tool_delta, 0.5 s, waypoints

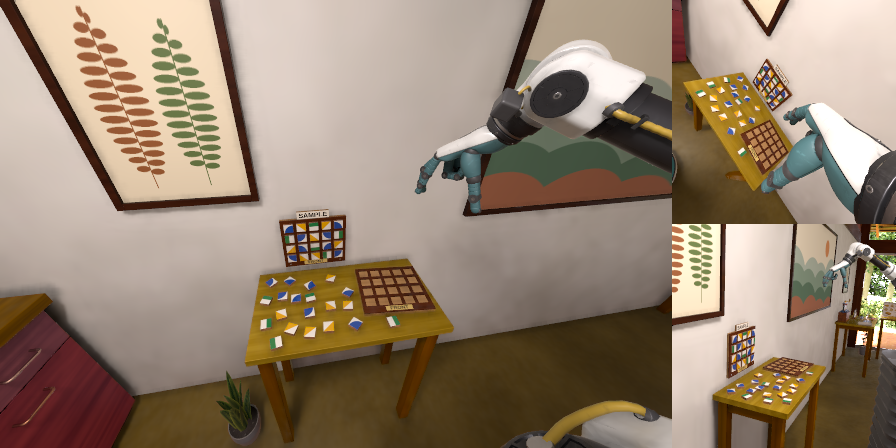R 220 185 414, 1 100 0, -58 1 81, 96, tips 15 -12 123, 23 106 124, 6 106 125, -10 40 66, -22 39 60. Base. Camera 730, 0 51 86, 100 0 0

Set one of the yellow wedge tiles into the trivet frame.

R512592671497503464500t500500500i500500500m500500500r500500500l500500500
